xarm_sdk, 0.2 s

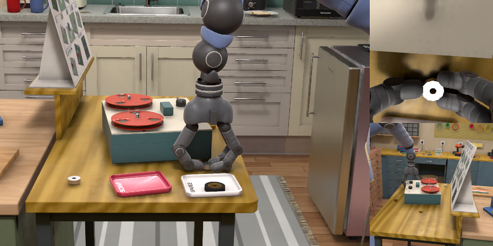R 546 133 1, 0 0 -100, -92 -39 0, 15, tips 0 -20 158, 15 17 159, -15 17 159. Base. Camera 355 1443 512, 18 -94 -29, -98 -19 2
arm.set_servo_cartesian([546.1, 133.3, 1.5, 179.8, -0.1, -67.1])
arm.set_gripper_position(82)
arm.move_thumb(0.0, -20.5, 157.8)
arm.move_index(15.2, 16.5, 159.5)
arm.move_middle(-15.2, 16.9, 159.1)
base.move(0.0, 0.0, 0.0)

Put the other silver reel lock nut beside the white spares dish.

arm.set_servo_cartesian([546.3, 133.1, -0.5, 179.8, -0.1, -67.1])
arm.set_gripper_position(64)
arm.move_thumb(0.0, -19.5, 157.8)
arm.move_index(15.2, 15.5, 159.5)
arm.move_middle(-15.2, 15.9, 159.1)
